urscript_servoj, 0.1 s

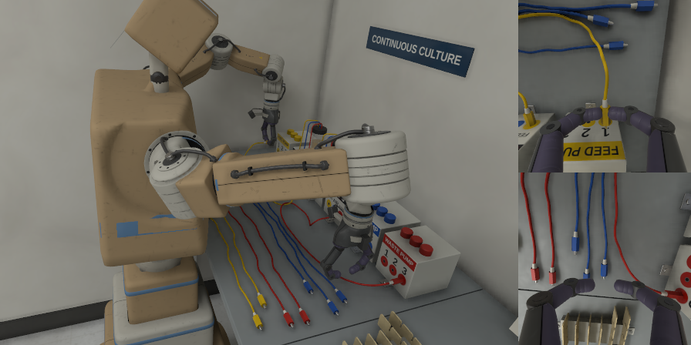R joints 119 41 -121 112 -71 13 154, 378 -298 64, 0 0 -100, 100 7 0, 25, tips 0 -21 130, 0 20 131. L joints 117 36 -133 69 -70 28 30, 475 420 73, 0 0 -100, 0 100 0, 5, tips 0 12 129, 0 -10 130. Torso joints 421. Base. Camera -58 -815 635, 34 82 -46, 94 -34 7
servoj([2.0749, 0.7069, -2.1043, 1.9552, -1.2337, 0.2297, 2.6963]) # right
rq_move(205) # right
set_thumb([0.000, -0.021, 0.130]) # right
set_index([0.000, 0.020, 0.131]) # right
servoj([2.0411, 0.6302, -2.3269, 1.1982, -1.2232, 0.4902, 0.5233]) # left
rq_move(245) # left
set_thumb([0.000, 0.012, 0.129]) # left
set_index([0.000, -0.010, 0.130]) # left
set_torso([0.421])
set_base([0.000, 0.000, 0.0000])

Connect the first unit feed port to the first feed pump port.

set_index([0.000, 0.021, 0.131]) # right
servoj([2.0338, 0.6293, -2.3260, 1.1957, -1.2178, 0.4875, 0.5251]) # left
rq_move(255) # left
set_thumb([0.000, -0.008, 0.116]) # left
set_index([0.000, 0.021, 0.096]) # left
